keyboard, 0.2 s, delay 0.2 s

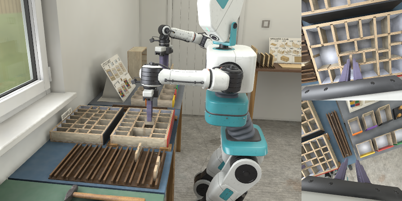R 82 427 1831, 0 100 0, 61 0 80, 30. L -5 587 1464, 0 100 0, 17 0 99, 9. Base. Camera 666, 0 32 95, 100 0 0

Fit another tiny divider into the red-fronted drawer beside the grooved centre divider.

L> f10 x9
